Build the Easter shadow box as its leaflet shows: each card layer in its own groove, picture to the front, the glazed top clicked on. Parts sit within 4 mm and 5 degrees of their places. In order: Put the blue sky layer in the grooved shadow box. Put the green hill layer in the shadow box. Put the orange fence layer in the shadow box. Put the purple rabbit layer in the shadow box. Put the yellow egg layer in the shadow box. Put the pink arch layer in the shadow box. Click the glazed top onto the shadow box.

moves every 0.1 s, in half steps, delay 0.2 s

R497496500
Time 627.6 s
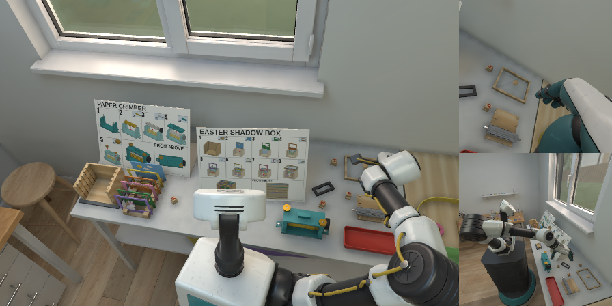C552 R602727393500600500537500593096t515488623i521606624m504606625r487607622l472604602e576654295

hold
Ri501500500r500489501l500498501
Ri502500500m501500500r500458494l502476507
Rm502500500r502436467l506446496
Rm502500500r503448447l507438468
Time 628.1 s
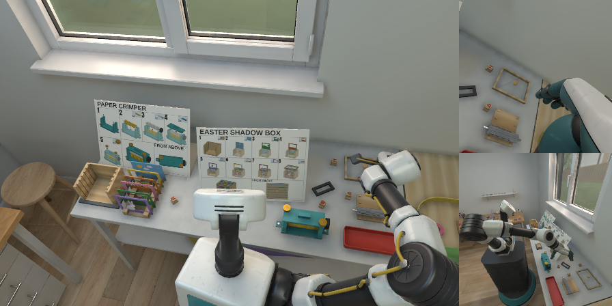C552 R602727393500600500537500593096t515488623i522605624m504606625r487591622l472598605e576654295

Ri501500500r502475456l504462454
Rr501496479l502488462
Rl500500484
Rr500501495l501500495
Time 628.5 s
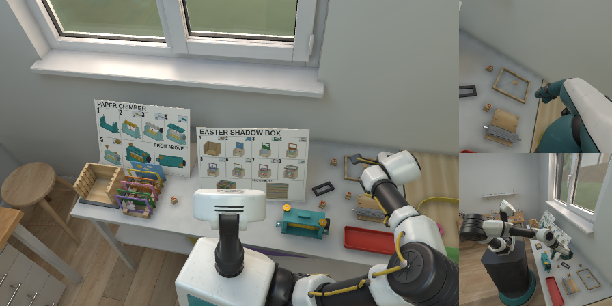C552 R602727393500600500537500593096t515488623i524605624m506606625r490539571l478539565e576654295

R497492497l500500498
R496480496501500499500r500500498e507490493
R496464496r500500499e505474491
R496444493504500498500e501458487
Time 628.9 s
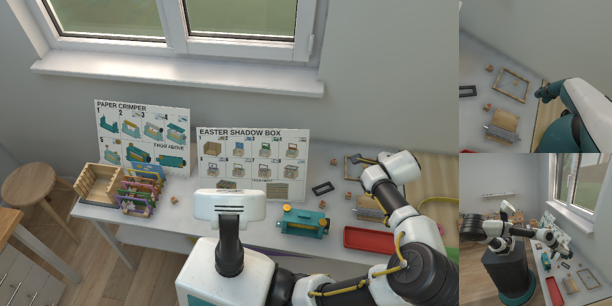C552 R602726393500600500537500593096t515488623i524605624m506606625r490540567l479539560e575653294

R492424488504500498500r500501499e489450479
R491408483507500498500e485448469
R491416486506500497500e492452471
R492424488506500497500e496454472
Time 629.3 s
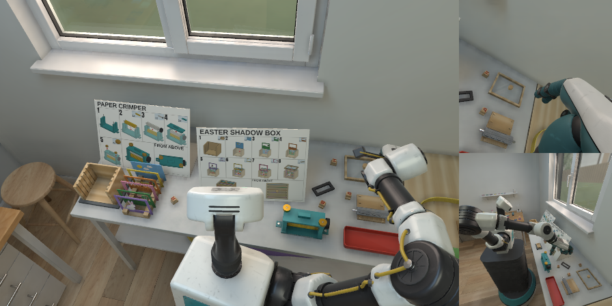C552 R601711391501600504537496593096t515488623i524605624m506606625r490540566l478539560e572642290

R492430488504500498500e498456476
R492426488504500498500e496456472
R491432489504500498500e499456477
R493430490504500498500e499456477
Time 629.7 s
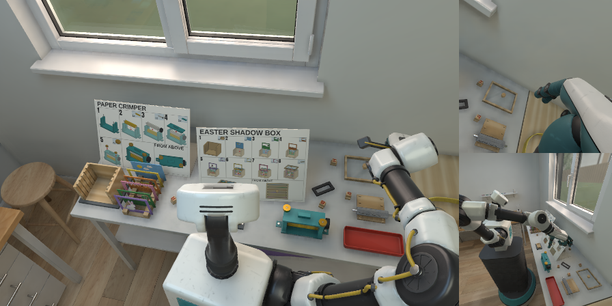C552 R600696388503600508536492593096t515488623i524605624m506606625r490540566l478539560e570632285

R493430490503500497500e499456477
R493432490503500497500e499458477
R491434492504500498500e501458479
R493440493e502458483
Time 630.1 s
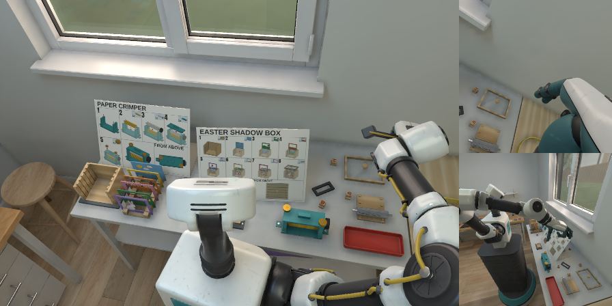C552 R599683386504599511536488592096t515488623i524605624m506606625r490540566l478539560e569622281

R496454496501500499500e516466485
R496474499e517484491
hold
hold
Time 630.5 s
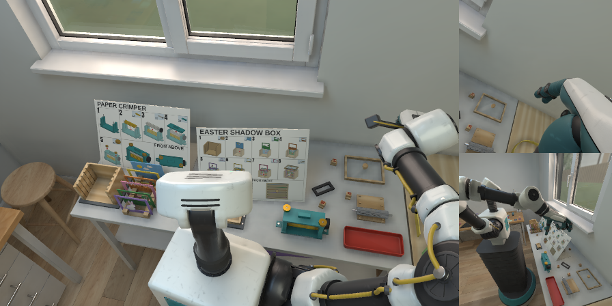C552 R599673385505599512536487592096t515488623i524605624m506606625r490540566l478539560e569613278

hold
hold
hold
hold
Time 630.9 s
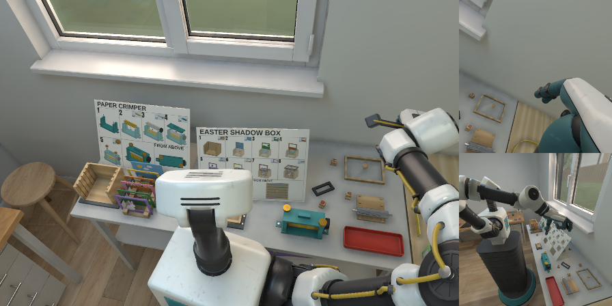C552 R599674385505599512536487592096t515488623i524605624m506606625r490540566l478539560e569614279

B499502504
R499496501 B497507512
B495512522
B494517531
B492522540
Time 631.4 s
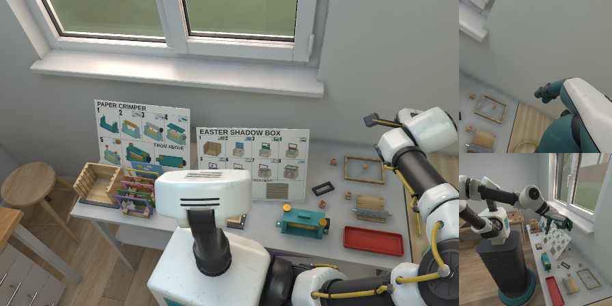C552 R596674387504599512534487593096t515488623i524605624m506606625r490540566l478539560e567613281

B489527548
B487530555
B486534562
B484536567
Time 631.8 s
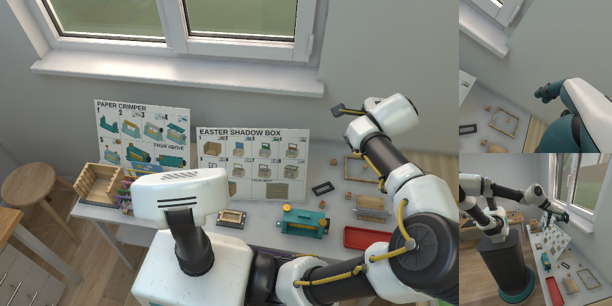C552 R574674400503599513522487597096t515488623i524605624m506606625r490540566l478539560e558613293

B482540574
B481542578
B481544581
B480545584
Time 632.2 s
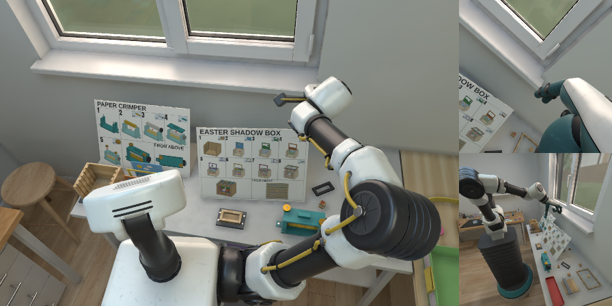C552 R537674415500599513503487599096t515488623i524605624m506606625r490540566l478539560e543613307

B479546585
B479545584
B480545584
B481544582
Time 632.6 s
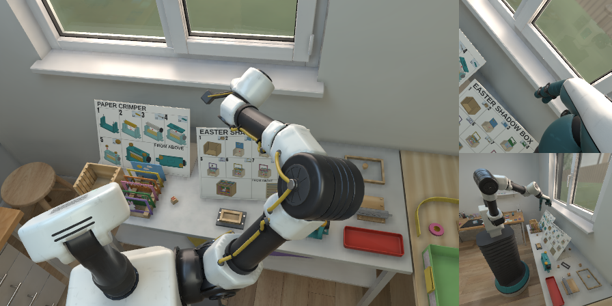C552 R489674423497599513478487597096t515488623i524605624m506606625r490540566l478539560e521614319

B481543580
B482541576
B483539572
B484536566
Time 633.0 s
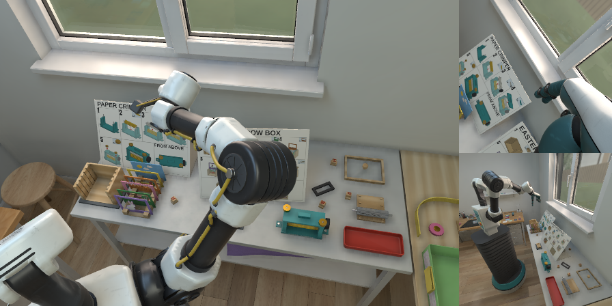C552 R443674419494599512456487589096t515488623i524605624m506606625r490540566l478539560e499614326

B486532559
B488528552
B490524544
B492519535
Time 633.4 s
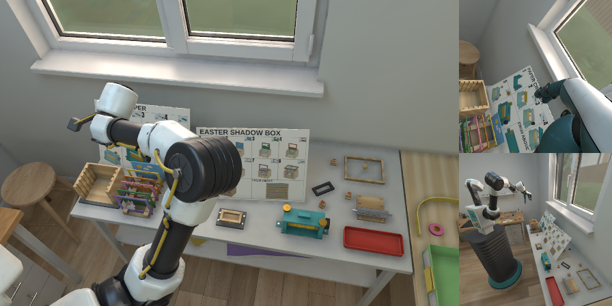C552 R407674407492599511440487579096t515488623i524605624m506606625r490540566l478539560e481614327

B495514527
B497509517
B498505508
hold
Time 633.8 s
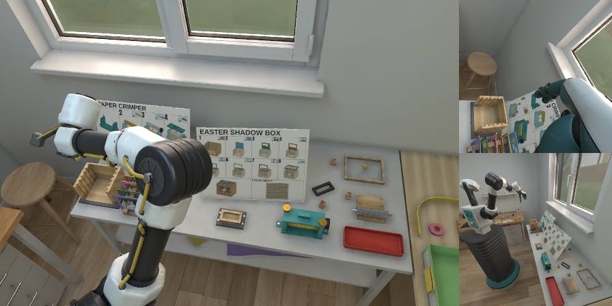C552 R390673399491599510433487573096t515488623i524605624m506606625r490540566l478539560e473614327

hold
hold
hold
hold
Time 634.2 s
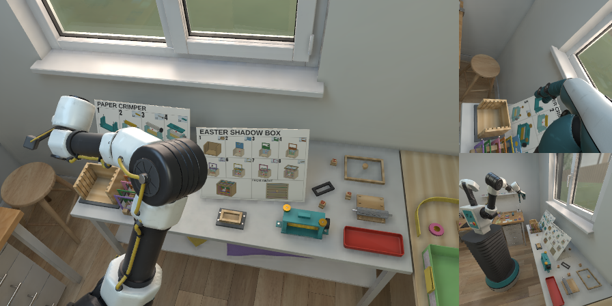C552 R389674399491599510432487573096t515488623i524605624m506606625r490540566l478539560e472614326

R500494503t500509501i500488501m500491500
R508492512504498501500t500512501i500485501m500488500
R516488526506498503500t500513501i500487500m500488500
R523486537509498503500t500512500i500489500m500488500
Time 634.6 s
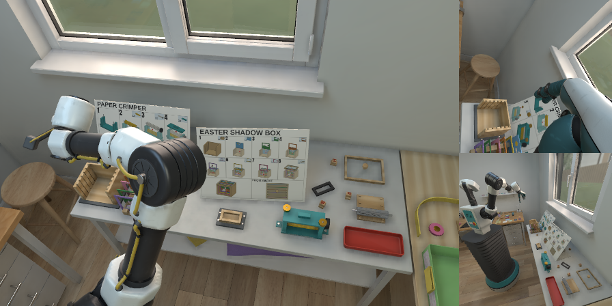C552 R390673399491599510432487572092t515492624i524598626m506602625r490540566l478539560e474615328

R530482550513500504500t500513500i500488500m500488500
R536484561516500507500t500512500i500488500m500488500
R547490576517504508500t500512500i500488500m500488500
R553500587520510508500t500511500i500488500m500488500
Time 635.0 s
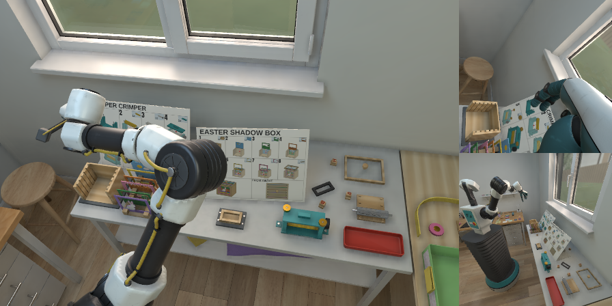C552 R395671408488598517432480570060t515508624i524582625m506586625r490540566l478539560e485628337

R554510592520516508500t500510500i500488500m500488500
R553520590519518509500t500509500i500488500m500488500
R551534586516522509500t500510500i500494500m500488500
R547546582512526511500t500510500i500495500m500495500
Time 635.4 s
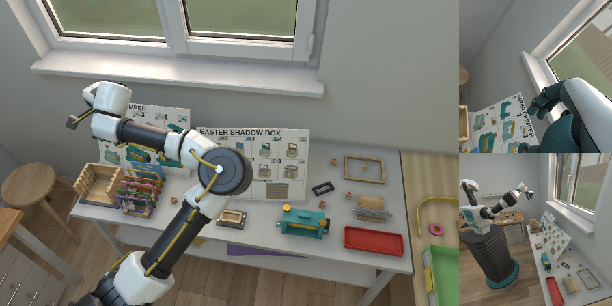C552 R406672427484594530439466572033t515521624i524567626m506571625r490540566l478539560e495656352

R538558574507530510500t500504500m500495500
R529566565504530507500t500504500e456636535
R519580556500532506500t500503499i500497499m500496499r500500499e447630527
R512588546497534506500t500502500i500500499m500499500r500500499
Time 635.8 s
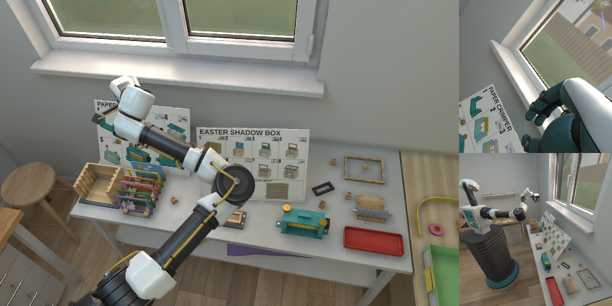C552 R416682444483590540456457579016t515530625i524561626m506562626r490540566l478539560e490691363

R497598533493536507500t500501500i500501500r500499500
R485606519487536505500r500500501
R469610501485536502500
R454610487482534502500
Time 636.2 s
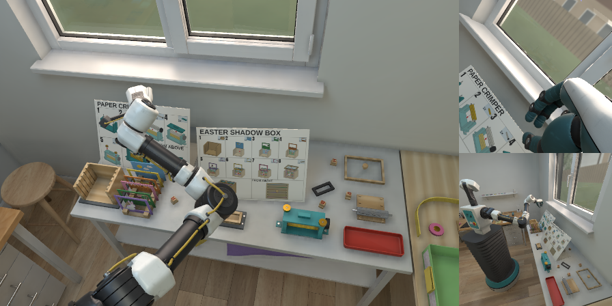C552 R418702453488591540479459588013t515533624i524561625m506560626r490540566l478539560e472718366

R439608468479532499500i500499500
R429598453477530498500
R422582440476526497500
R421566435477522495500
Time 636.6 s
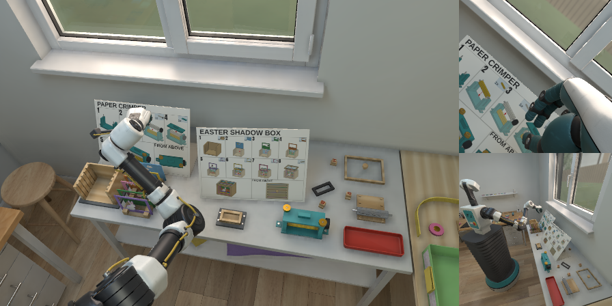C552 R408725449495596528501472596013t515533624i524561625m506560626r490540567l478539560e443739361

R428548436481518496500
R440534441484514496500
R457520455489510498500
R471512467491506497500
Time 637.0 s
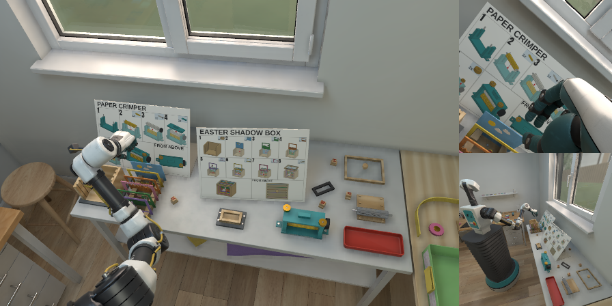C552 R393739437500599514515486598013t515533624i524560625m506560626r490540567l478539560e420745352

R485504484
R496498493497500500500
R500496497
hold
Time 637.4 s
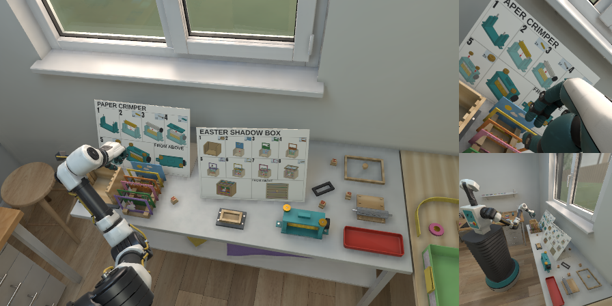C552 R388742431502600509519491598013t515533624i524560625m506560626r490540567l478539560e415746349

hold
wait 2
R498494496
R500492494
hold
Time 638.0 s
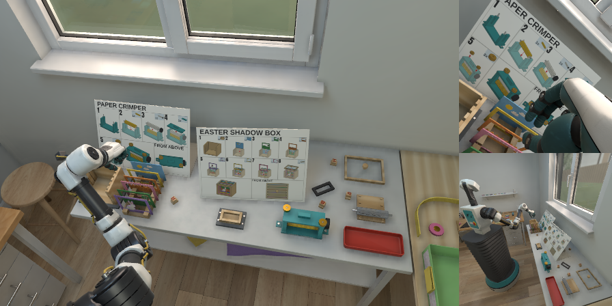C552 R388741431502600509518491598013t515533624i524560625m506560626r490540567l478539560e415746350

hold
hold
R505508510
R512520525500502500500
